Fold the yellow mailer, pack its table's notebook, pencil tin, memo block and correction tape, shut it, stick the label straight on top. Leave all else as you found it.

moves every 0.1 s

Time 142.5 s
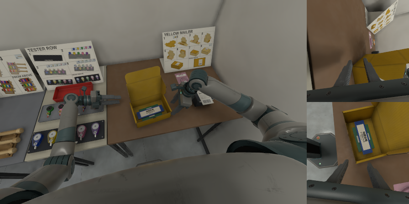C558 R527662340473596503505498600066e619617302 L443672361585543532540410515040e402643256 E488558

R566501536501522501500
R561501543501522501500
R555501550501522501500
R551501556501522501500e510493494
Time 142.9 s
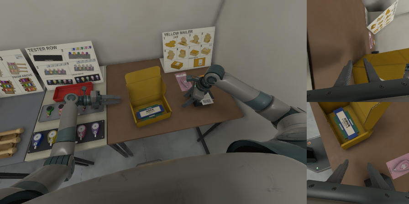C558 R548662355473596511531498595066e632609295 L442672361585543532540410515040e402643257 E488558

R549501558501522501500e503499498
R548501558501522501500
R547501558502522501500
R547501559502522501500
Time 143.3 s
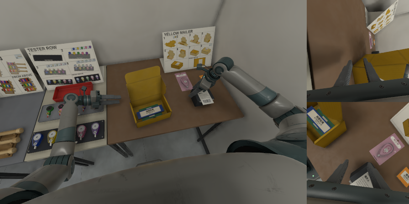C558 R563663373475595517553499585066e633607295 L443672361585543532540410515040e402642256 E488558

R547501559502522501500
R547501559501522501500
R547501559501522501500
R547501559501522500500
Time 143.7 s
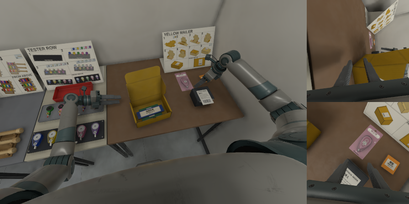C558 R578664392478595523571499570066e631606299 L443672361585543532540410515040e402643256 E488558

R546501559502522500500
R546502559502522500500
R544508558502522501500
R543517556501523501500
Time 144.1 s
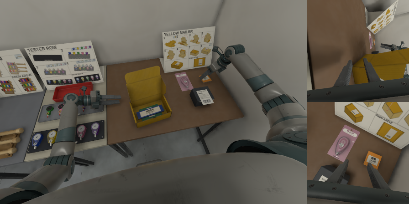C558 R591665408482594528584500554066e625606307 L443672361585543532540410515040e402643256 E488558

R539530552501523500500
R534537546501522500500
R523531532502516499500
hold
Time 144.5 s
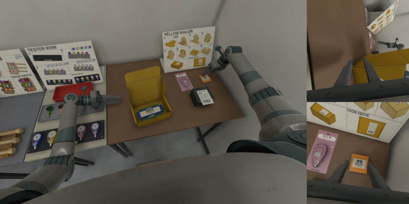C558 R603676424488594531595501533066e615606317 L443672361585543532540410515040e402642256 E488558

hold
R500501501501501499500
hold
hold
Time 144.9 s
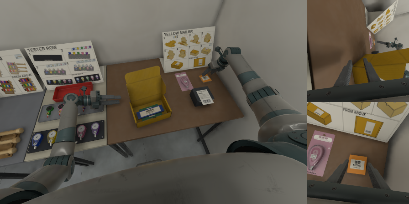C558 R604677425489594533595500531066e613607318 L443672361585543532540410515040e402643256 E488558

hold
R500513499500500500532
R501526498500499500500
R501532498
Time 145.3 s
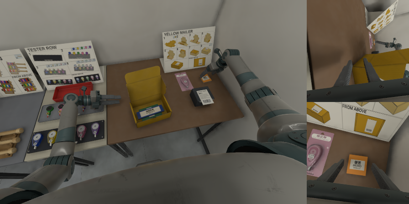C558 R604682425489594532595500531098e612607318 L443672361585543532540410515040e402643256 E488558

R500527498
R499516499
hold
hold
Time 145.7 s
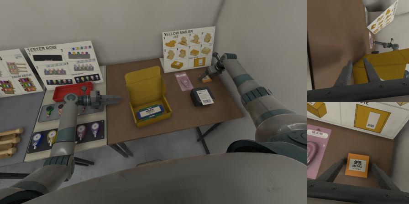C558 R604687425489594532595500532098e609609319 L443672361585543532540410515040e402643256 E488558

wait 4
R499498498
hold
hold
R499498498
